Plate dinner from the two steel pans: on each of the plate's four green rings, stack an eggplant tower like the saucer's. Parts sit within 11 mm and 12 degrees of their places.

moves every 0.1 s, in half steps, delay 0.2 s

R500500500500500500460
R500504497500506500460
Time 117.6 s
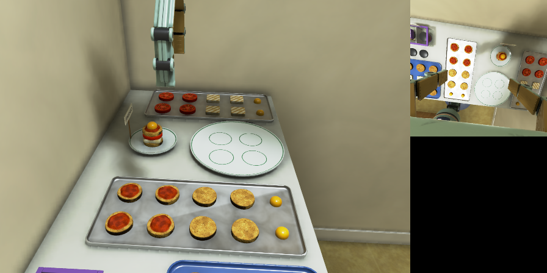C533 R487553404500600500504500600176e579405364

R502508493500516500460
R506520485500528500460
R509530478500534500460
R512544469500536500460
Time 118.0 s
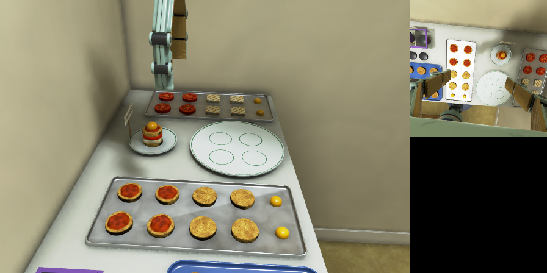C533 R488554403500600500511500599155e579405364

R516552461500538500460
R517556455500538500460
R517558455500536500468
R517558455498536501500
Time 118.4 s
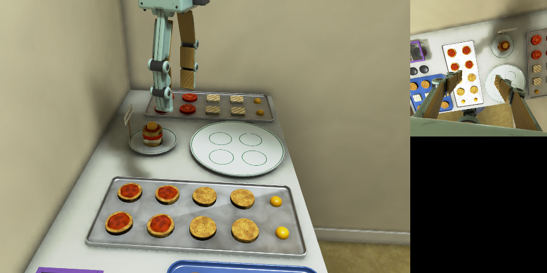C533 R490564396500600500537500593097e577406363

R519558456498536501500
R519558456498538501500
R517558455500538500500
R517560455500536500500
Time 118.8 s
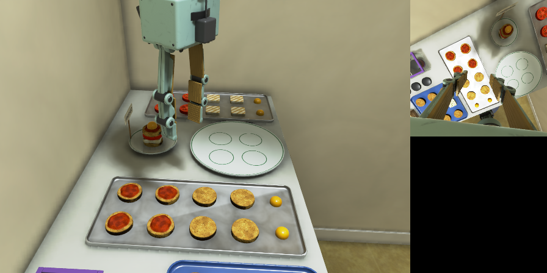C533 R494576387500600500560500580072e573407360

R517558455498536501500
R518558457497536500500
R518558457497538500500
R517560455500538500500
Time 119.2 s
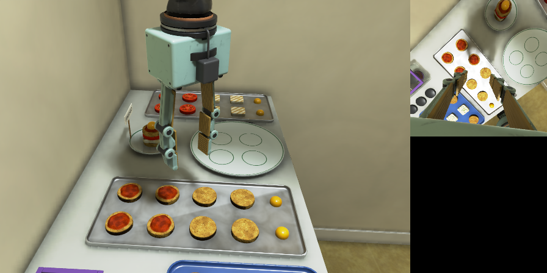C533 R497588378500600501580500561072e568410357

R518558454500536500500
R518556454498536501500
R518558457498538501500
R516552461498538501500
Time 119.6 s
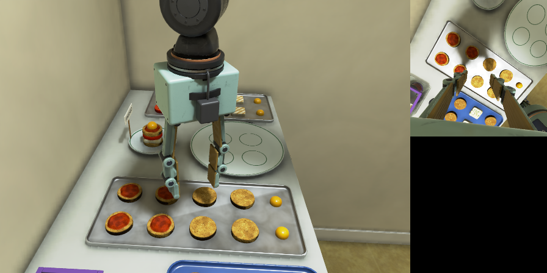C533 R501600368500600501593499537072e561414354

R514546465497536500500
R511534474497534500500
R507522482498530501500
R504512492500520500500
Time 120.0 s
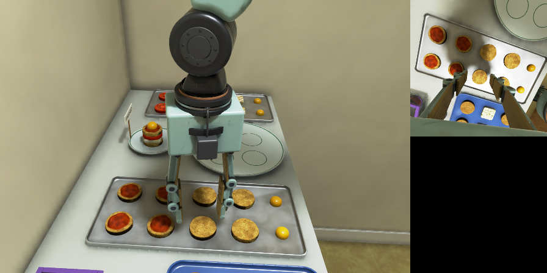C533 R504611361500600500599500511072e554419351

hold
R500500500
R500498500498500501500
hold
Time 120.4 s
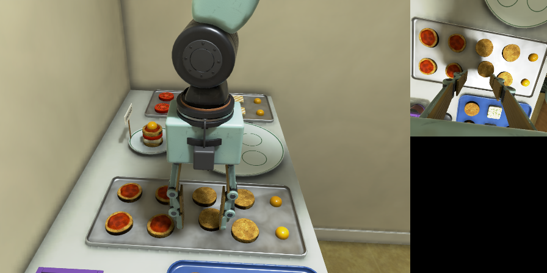C533 R505613359500600501600500499072e552421350

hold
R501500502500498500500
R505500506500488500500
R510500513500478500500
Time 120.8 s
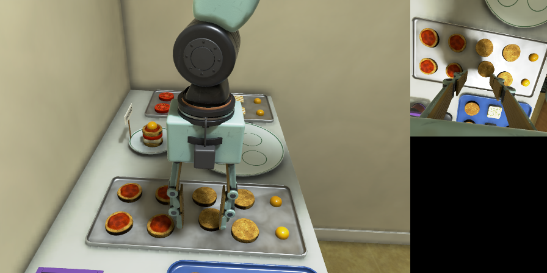C533 R504613359500600500600500499072e552421351

R517500522500468500500
R521500529499464498500
R519500526499464498500
R512502519502470499500
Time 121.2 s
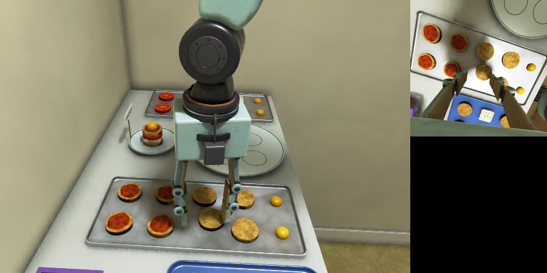C533 R507613362500600500599500516072e553420352

R506512508502484499500
R502522503502494499500
R500526500
R500522500
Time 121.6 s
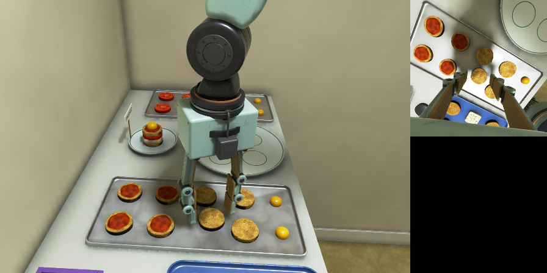C533 R509614366500600500594500533072e553420356

R500512500
R500506500
hold
R500500500500500500481
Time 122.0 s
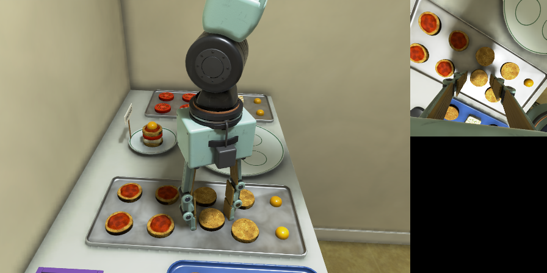C533 R509618366501600500594500533072e550423356

R500500500
hold
hold
hold
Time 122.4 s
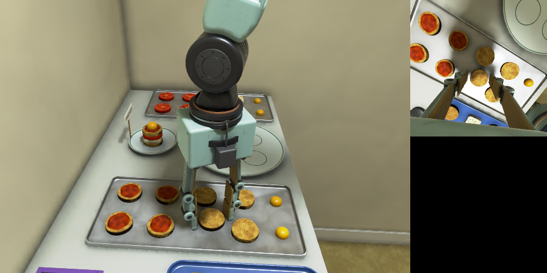C533 R509618366501600500594500533062e550423356

hold
R500500500500500500497
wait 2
R500486500
R500470503
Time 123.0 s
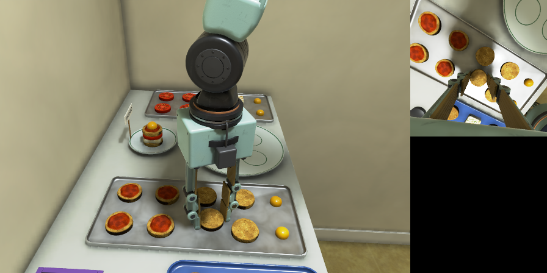C533 R509618366501600500594500533054e550423356

R503452520500504500500
R502446543500508500500
R507462577500510500500
R510488604500512500500
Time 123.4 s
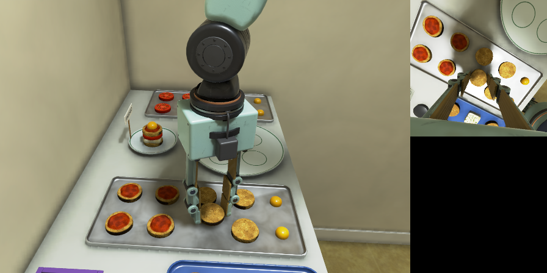C533 R509613367500600500595500533054e554420356

R511506619500514500500
R512506620500514500500
R512504620503514500500
R511506622504514499500
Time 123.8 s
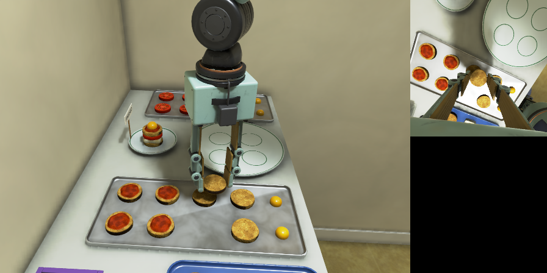C533 R511609386500600499597500525054e560418368

R511506622504514499500
R512506620504514499500
R512506620504512499500
R512504620504512499500
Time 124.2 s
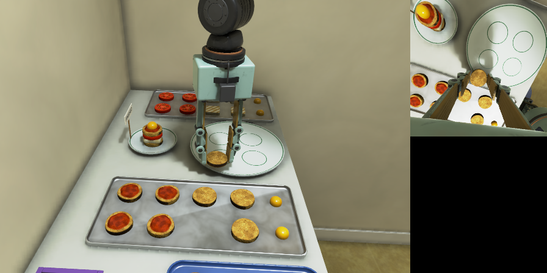C533 R514609410500600498599500515054e563421384

R512506613504514499500
R511506602504514499500
R506506575504512499500
R504506549504510499500
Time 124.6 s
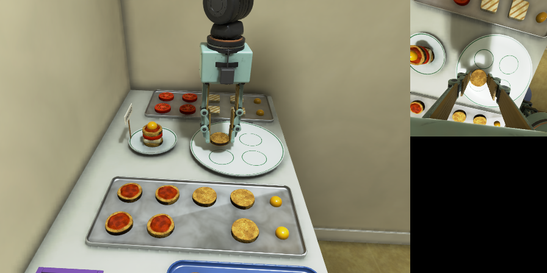C533 R517610434500600498600500506054e567426398

R501504522
R500502507
hold
hold
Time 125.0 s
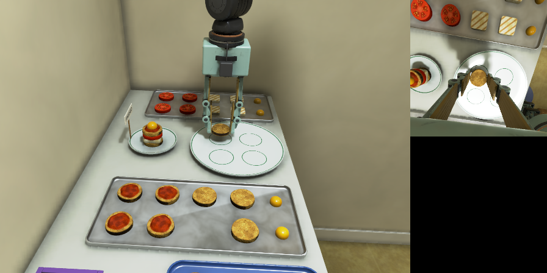C533 R518611446500600498600500499054e568428405

R500514500503500500500
R500528500
R500532500
R502524499
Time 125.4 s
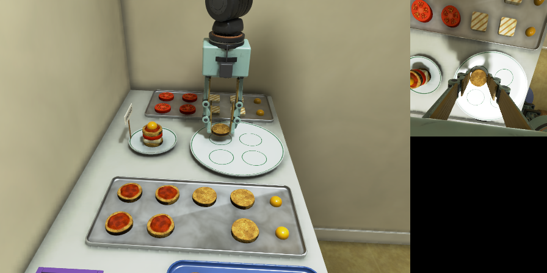C533 R518611446500600500600500499054e567429404

R502516499
R500510500500500500517
hold
hold
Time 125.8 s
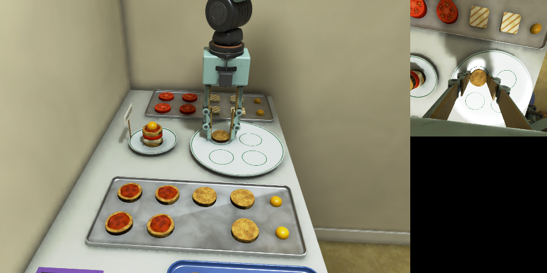C533 R518617446500600500600500499054e565432406

hold
hold
hold
hold
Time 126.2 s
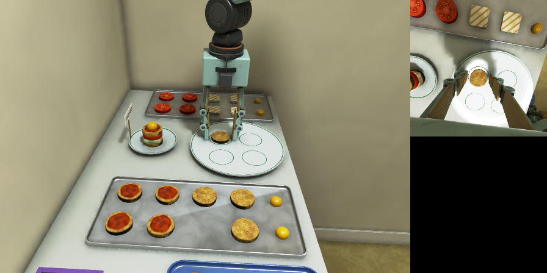C533 R518618446500600500600500499071e565432406

hold
R500488500
R499476498
R496458485
R493454463
R489468428
